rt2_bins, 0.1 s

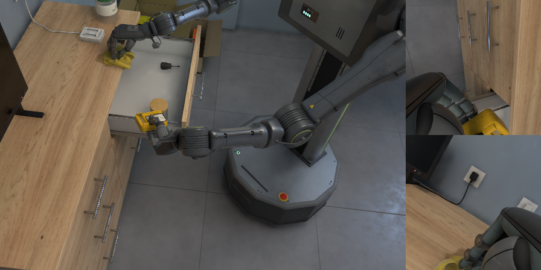R 575 -592 806, 42 -23 -88, 67 -57 47, 0, tips 17 44 149, 29 56 148, 8 59 150, -12 51 67, -26 50 60. L 706 -136 914, -19 -97 -14, -21 -10 97, 20, tips 18 -36 148, 25 -74 149, 5 -74 149, -15 -74 145, -32 -72 130. Camera 1109 498 1863, -43 -43 -80, -77 64 7

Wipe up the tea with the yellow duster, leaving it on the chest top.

0 132 116 128 128 128 128 254 128 128 128 128 128 128 128 128 128 128 128 128 128 128 128 128 128 128 128 128 128 243 128 128 128 128 128 128 128 128 128 128 128 128 128 128 128
